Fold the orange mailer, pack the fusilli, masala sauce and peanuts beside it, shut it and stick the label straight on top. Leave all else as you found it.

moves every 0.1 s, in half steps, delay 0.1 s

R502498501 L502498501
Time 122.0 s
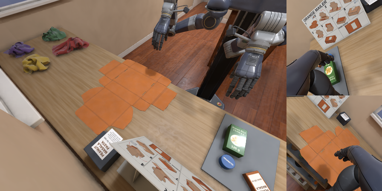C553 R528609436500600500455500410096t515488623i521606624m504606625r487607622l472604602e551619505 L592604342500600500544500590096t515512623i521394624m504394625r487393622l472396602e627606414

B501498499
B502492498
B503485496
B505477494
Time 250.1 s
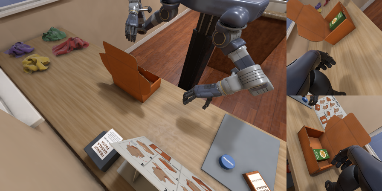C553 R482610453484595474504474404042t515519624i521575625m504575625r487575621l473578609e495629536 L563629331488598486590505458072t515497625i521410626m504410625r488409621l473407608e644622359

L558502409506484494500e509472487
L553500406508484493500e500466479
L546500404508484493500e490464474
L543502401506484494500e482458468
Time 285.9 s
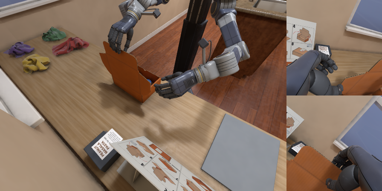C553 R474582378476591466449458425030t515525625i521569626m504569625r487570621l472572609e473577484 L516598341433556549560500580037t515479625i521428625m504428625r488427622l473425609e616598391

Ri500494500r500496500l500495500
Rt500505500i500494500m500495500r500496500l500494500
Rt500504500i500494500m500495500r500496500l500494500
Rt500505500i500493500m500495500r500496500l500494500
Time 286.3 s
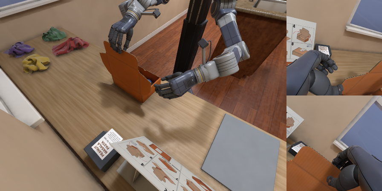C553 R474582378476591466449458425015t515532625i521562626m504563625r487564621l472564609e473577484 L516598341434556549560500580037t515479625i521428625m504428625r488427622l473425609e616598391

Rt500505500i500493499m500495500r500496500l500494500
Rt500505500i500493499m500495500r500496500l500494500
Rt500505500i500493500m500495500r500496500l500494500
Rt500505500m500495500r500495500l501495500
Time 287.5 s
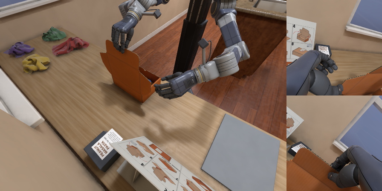C553 R475583379474589463450455426000t516539624i522551626m504551623r487549622l473551610e473578485 L516598341434556549560500580037t515479625i521428625m504428625r488427622l473425609e616598391

R529518539481500514500
R526526536477500515500
R519532528474500516500e492552536
R513538521472502517500e498554534
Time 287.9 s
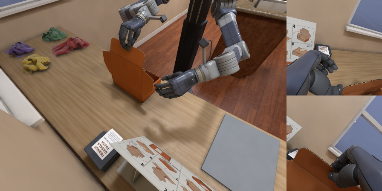C553 R482585387463577447458436436000t516539624i522551626m504551623r487549622l473550609e470589493 L517598342433556549560500580037t515479625i521428625m504428625r488427622l473425609e616598391

R510544518472502517500e504564534
R507550515472502517500i497474487e508566533
R503550511472500517500e512562532
R502542508477500513500e513550528
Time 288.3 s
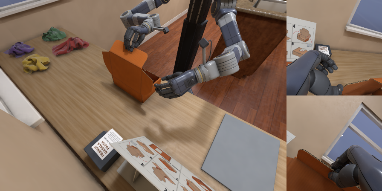C553 R484590390453557432469418453000t515539624i521551626m504551623r487549622l473549609e471601500 L516598341433556549560500580037t515479625i521428625m504428625r488427622l473425609e616598391

R500534506482500510500e512538519
R499530504483500507500e511530515
R499530504483500507500e512528513
R497530503485500507500e512524511
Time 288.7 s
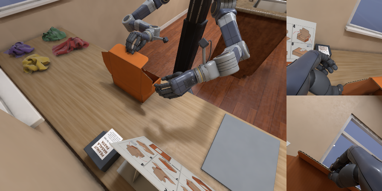C553 R485594391449544426476410463000t515539624i521551626m504551623r487549622l473549609e473606503 L517598341433556549560500580037t515479625i521428625m504428625r488427622l473425609e616598391

R496532501485500507500e511522507
R494534500485500507500
R493536498485500507500
R491542497480500510500
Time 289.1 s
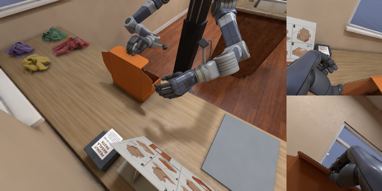C553 R485597391445526421486404478000t515539624i521551626m504552623r487550623l473549609e475611505 L517598341433556549560500580037t515479625i521428625m504428625r488427622l473425609e616598391

R490550495475500514500
R487552491476500511500
R486548490481498508500
R489538493
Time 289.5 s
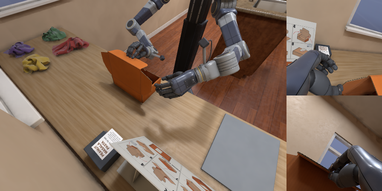C553 R484602389443501418501400498000t515539624i521552626m503554624r487552623l473549609e479614501 L517598342433556549560500580037t515479625i521428625m504428625r488427622l473425609e616598391

R493526498
R497510503519498482500
R500494506532498474500e483496528
R500488506534498473500
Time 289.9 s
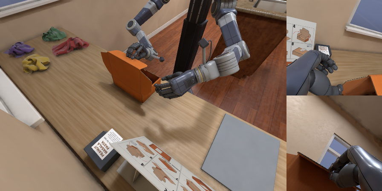C553 R484600390443511419495401490000t515539624i521552626m503554624r487552623l473549609e478613503 L517598341433556549560500580037t515479625i521428625m504428625r488427622l473425609e616598391

R497488505532498476500
R497486503530498476500
R497484503528498477500r501492496
R496484501527498479500
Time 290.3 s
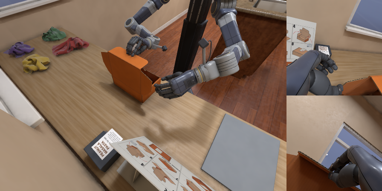C553 R485596390446534423481406471000t515539624i521552626m504552624r487551623l473549609e475611505 L516598341433556549560500580037t515479625i521428625m504428625r488427622l473425609e616598391

R493484498525500480500
R493484498523500480500e486468481
R494486500522500483500
R496492501515500489500
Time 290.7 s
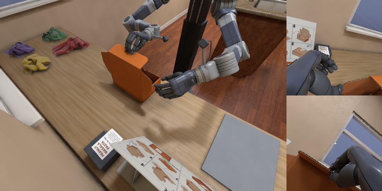C553 R484592390452553430471415456000t515539624i521552626m504552624r486550622l473549609e473605502 L516598341433556549560500580037t515479625i521428625m504428625r488427622l473425609e616598391

hold
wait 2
Rt504533483i498480491m501494497r502495498
Rt501512496i500493498m500498499r501498499
Rt500499500i500501500m500501500r500501500l500501500
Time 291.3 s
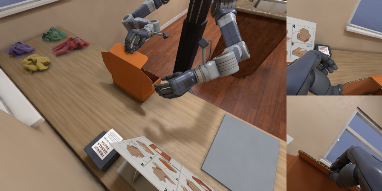C553 R484592390453555431469416454000t515539624i521552626m504552624r487550622l473549609e472604501 L516598341433556549560500580037t515479625i521428625m504428625r488427622l473425609e616598391

Rt500498500i499502500m500502500r499502500l500502500
Rt500498499i499504500m500504500r499504500l500504500
Rt500497499i500506500m500505500r500505500l499505500
Rt500489500i500516500m500513501r500515499l499516501
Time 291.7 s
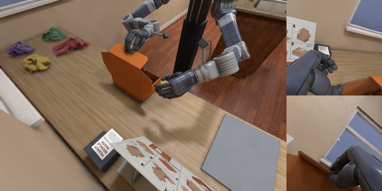C553 R484592390453556431469417454003t515535624i521553626m504555624r486553622l474551609e473605501 L516598341433556549560500580037t515479625i521428625m504428625r488427622l473425609e616598391

R499500502t500483500i500525497m500515501r500519500l499521501
Rt500488500i500525495m500513501r501515500
Rt500495500i500514497r501508500
Ri500500501l500504499
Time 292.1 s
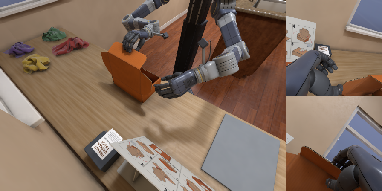C553 R484593390453556432469417454039t515521624i521578623m504571625r487572622l473572610e473605501 L516598341434556549560500580037t515479625i521428625m504428625r488427622l473425609e616598391

Ri500493502m500501500
R502496508l500502500
R518486530499500498500
R528476556498498494500
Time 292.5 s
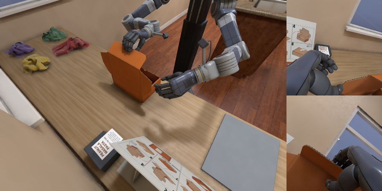C553 R484592391453556432468417454037t515521624i521573625m504572625r487573622l473575609e472605502 L516598341434556549560500580037t515479625i521428625m504428625r488427622l473425609e616598391

R506474574497494484500e483508553
R472478580496490474500e477510582
R453482579495490468500e480512600
R446486575494490466500e488510604
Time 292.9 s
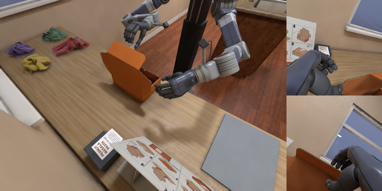C553 R484587406465560428459421454037t515521624i521573625m504572625r487573622l473575609e469608518 L516598341433556549560500580037t515479625i521428625m504428625r488427622l473425609e616598391

R444492563495488468500e492504603
R443500553496488468500e496498595
R439506541498488467500e499488586
R438514531498488467500e498478576
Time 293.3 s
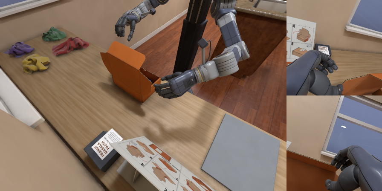C553 R472587419487563424445432453037t515521624i521573625m504572625r487573622l473575609e468607539 L516598341434556549560500580037t515479625i521428625m504428625r488427622l473425609e616598391

R439524521500490466500e494468562
R441532514503490468500e491460547
R445534504505488467500e483444534
R448532499507488467500e475424522
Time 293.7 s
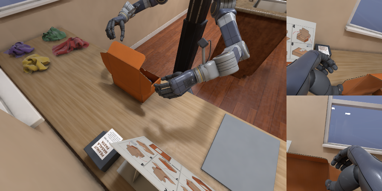C553 R459593422510564424434447447037t515521624i521573625m504572625r487573622l473575609e466598551 L516598341434556549560500580037t515479625i521428625m504428625r488427622l473425609e616598391

R446522495508490470500
R446512494506492473500e479430492
R445506492508492472500e488480474
R442504488512492469500e494524454
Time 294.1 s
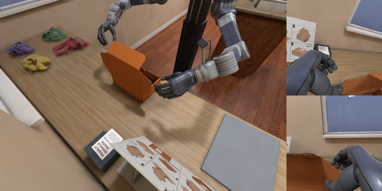C553 R448597421529564429428466440037t515521624i521573625m504572625r487573622l473575609e462585550 L516598341434556549560500580037t515479625i521428625m504428625r488427622l473425609e616598391

R443502486512488469500e493524442
R443504486512488469500
R442502486510490470500
R444500488510490472500
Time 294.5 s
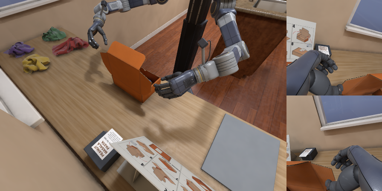C553 R435598418550560437428489432037t515521624i521573625m504572625r487573622l473575609e460588537 L516598341434556549560500580037t515479625i521428625m504428625r488427622l473425609e616598391

R462500493507492481500
hold
R499498502501502498500
R501498504500502500500
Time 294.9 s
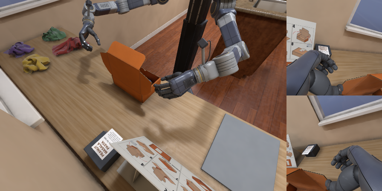C553 R429598417560556442431500428037t515521624i521573625m504572625r487573622l473575609e459586530 L516598341434556549560500580037t515479625i521428625m504428625r488427622l473425609e616598391

hold
hold
R508510491 L492510507
R521526479 L476526518
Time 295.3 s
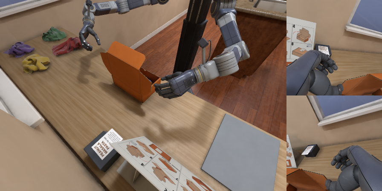C553 R429598417559556442430500429037t515521624i521573625m504572625r487573622l473575609e460587529 L516599342433556549560500580037t515479625i521428625m504428625r488427622l473425609e616598391

R532534469 L465534529
R537530464 L460530533
R540518465e500500481 L459518536
R539508469e500494485 L464506534
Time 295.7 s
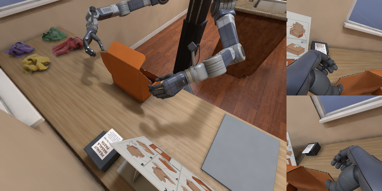C553 R435605409559556442430500428037t515521624i521573625m504572625r487573622l473575609e460590526 L508605347434556549560500580037t515479625i521428625m504428625r488427622l473425609e613603393

R528500481e500498487 L476500524
R515498493 L491498513
L499498504
hold
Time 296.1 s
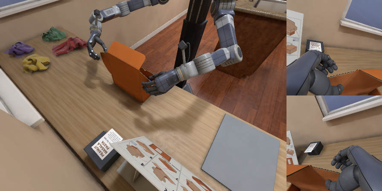C553 R440606406559556442430500428037t515521624i521573625m504572625r487573622l473575609e460589525 L503606352434556549560500580037t515479625i521428625m504428625r488427622l473425609e612603394

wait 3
R502498501
L502498501
hold
hold
Rt500505500i500496500m500496500r500495500l500496500 Lt500494500i500503501m500505500r500506500l500505500
hold
Rt500505500i500496500m500496500r500495500l500496500 Lt500494500i500504500m500505500r500506500l500505500
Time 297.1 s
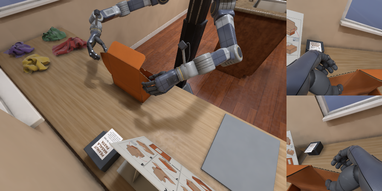C553 R440606405559556442430500429032t515523625i521571625m504570625r487571622l473573609e460589525 L503606351434556549560500580032t515477625i521429626m504430626r487430622l473428609e612603394

Rt500505500i500496500m500496500r500495500l500495500 Lt500495500i500506500m499505500r500506500l500505500
Rt500504500i500496500m500496500r500495500l500495500 Lt500495500i500506500m499505500r500506500l500505500
Rt500504500i500496500m500496500r500494500l500495500 Lt500495500i500506500m500506500r500506500l500505500
Rt500504500i500496500m500495500r500494500l500495500 Lt500495500i500506500m500506500r500506500l500505500
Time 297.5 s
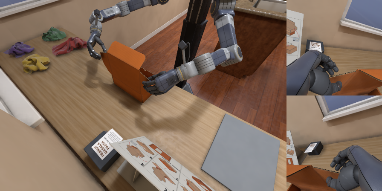C553 R440606405559556442430500429022t515529625i521566625m504565625r487565622l473567609e460589525 L503606351434556549560500580019t515470625i521436626m504436626r488437622l473434609e612603394

Rt500504500i500496500m500496500r500494500l500494500 Lt500495500i500506500m500506500r500506500l500505500
Rt499505500i500496500m500495500r500494500l500494500 Lt500495500i500506500m500506500r500506500l500505500
Rt499505500i500496500m500495500r500494500l500494500 Lt500495500i500507500m500506500r500506500l500505500
Rt500505500i500495500m500495500r500494500l500494500 Lt500495500i500507500m500506500r500505499l500505500
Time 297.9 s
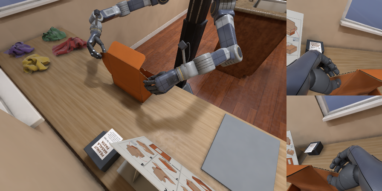C553 R440606405559556442430500429011t515534625i521561625m504560625r487557622l473560610e460589525 L503606351434556549560500580006t515464625i521443626m504444626r487445622l473440609e612603394

Rt500505500i500495500m500495500r500495500l500494500 Ll500505500
Rt500505500i500495500m500495500l500495500 Lt502483493i499509495m501504497r500503498l500507500
Rt500500499i500495500m500495500r501499499 Lt504468484i499516492m501507495r501505498
Ri500495500 Lt506459475i498521488m501510493r501506498
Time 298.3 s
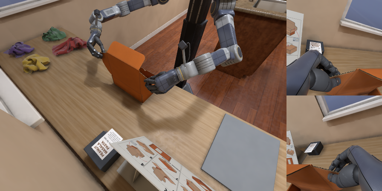C553 R440606406559556442430500429002t515538625i521555625m503554625r487553623l473554610e460589525 L503606351434556549560500580000t515461624i521448626m504447625r487447622l472447609e612603394

Rt501513496i500496498m501498499r501497499l500498500 Lt505462477r501506498
R505498503t503530488i499489494m501495496r500497498 Lt505461477m500512494l500502500
Rt505542478i499482490m501491494r500495498 Li496522488r501507497
R503498503500504500500t506541476i499479489m501488493r501493497 L505498503500496500500i497523488
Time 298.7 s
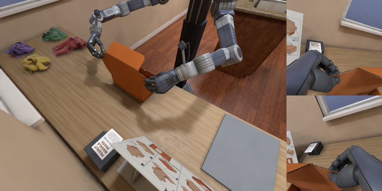C553 R440606405559556442430500428000t515541624i520554625m504554625r487553622l473551610e460589525 L503606351434556549560500580000t515459624i522448625m502448625r487448622l473450609e612603394

R504498507502512499500t506539477 L506498506502488499500
R510498512502522499500i500478488 L510498512502478499500
R512498513500526500500t505538477 L513500515500474500500
R512498513500526500500r501492496 L511500515500474500500e527508506
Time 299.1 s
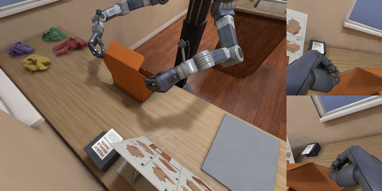C553 R441606406552556436422500437000t515542624i520553625m505553625r487553622l473551610e459586531 L504606352428556541550500587000t515460624i521448625m501448625r487449622l473451609e617606395

R512498511500526500500 L508500514500474500500
R512500511499526498500 L508500512502476499500
R514500510501526498500 L507500515502476499500
R516500510501526498500e498476501 L507500515502474499500
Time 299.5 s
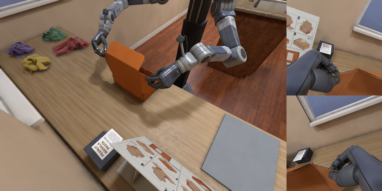C553 R443606408540556428413499451000t515542624i520553625m505553625r487553622l473551610e458578536 L505606354422556529535500594000t515460624i521448625m501448625r487448622l473451609e620608397

R515502508499526498500e501514498 L505500517502474499500
R514502506499524498500e503536497 L503502518502476499500
R514500506501524498500e505544488 L503502516502476499500
R514500504501526498500e505540482 L503502516502476499500
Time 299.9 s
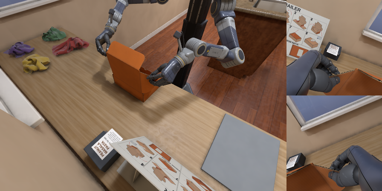C553 R445606409525556421405499469000t515542624i520553625m505553625r487553622l473551610e459581536 L506606357418556512515500599000t515460624i521448625m501448625r487448622l473451609e620613400

R516502504499526498500e504532480 L501502516502476499500t506462477m504513493
R516502505499524498500i499479489m500487493r502491496 L501502516502476499500
R518502503499524498500 L500502519502478501500
R518502503499526498500 L498504521502476501500
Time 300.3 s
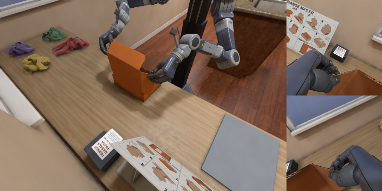C553 R448606410510556418401499487000t515542624i521553625m506553625r488553622l473551610e460587532 L507606360417556497497501600000t514460624i521448625m501448625r487448622l473451609e615616402

R524502503499528498500 L497504526502472499500
R530502501499532498500i498480490e506512446 L497504530502468499500e457504503
R533502498501534498500e507506435 L493506533502468499500e451500503
R534504496501532498500e511506432 L489506533502468499500e447498504
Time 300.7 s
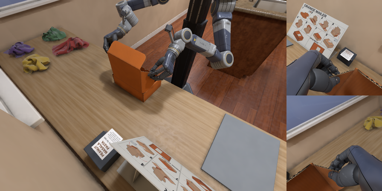C553 R452606411492556417400499509000t516542624i520553625m506554625r488553622l473551610e461590522 L507606364420556479475501597000t515460624i521448625m501448625r487448622l473451609e607618403

R534504496499528498500e512506438 L489506533502472499500e447496504
R532506495499522498500t505538478i500478489 L487508533502478499500e453496504
R531506493499520498500 L485508532502482501500
R531508493499516498500 L485510532501484502500
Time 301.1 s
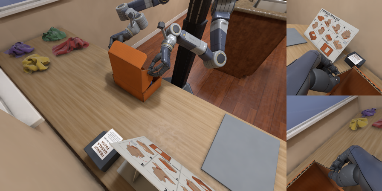C553 R457606410475555420404499529000t516542624i520554625m506553625r488551621l473551610e464591510 L506606369425555463455501590000t515460624i521447626m502449625r487450621l473451609e598617404

R534514500496508501500 L493516533499492504500
R533520511490502503500t503538477m499487492r500497498e514536498 L502522535498500507500t504462477i498525486r501502499
R532526517488498502500e517556516 L510528534496504507500
R531530518488496502500e520564525 L512532532495506510500r500501500
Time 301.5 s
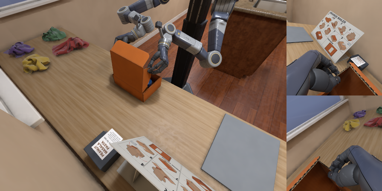C553 R462608412467549419407499537000t517541624i521554625m507554625r488548619l473551610e467599509 L507608374425549455449500586000t516460624i521446625m502449624r488452620l473451609e598621408

R529534518489494503500m498484491e523564528 L512536532495506510500
R528538517489494503500e528566531 L511540530497504509500
R526542515486496502500e534566536 L509544529495504512500
R523544514484496503500m502490494e539566540 L508546525494506514500t504461477i498525487m504513492
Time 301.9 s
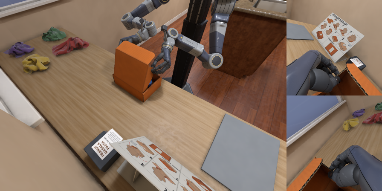C553 R467613418465538414407499537000t516541624i521554625m502552624r488549620l473551610e472612516 L511613380421539452448501586000t515460624i521447625m501449625r488452621l473451609e606629415

R522546512483494505500t503539477m503491496e543564543 L507548523495506516500
R519548509483494505500e545560545 L504550522495506516500
R515546508484496503500m502489494r501497499e547552544 L505550517494506514500
R512542507486496502500e543542539 L504544513495506512500t504461477m504515491e533522546
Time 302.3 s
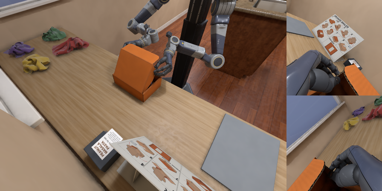C553 R470621422464523410407499537000t516541624i521554625m503553625r488550620l473551610e482625525 L515620384416523450449501586000t515460624i521447625m501448625r487451621l473451609e616636425

R511526503e527524525 L499530511500504506500e516514531
Le503504511
Li497523488m501513492r501505498
L493508504503506497500
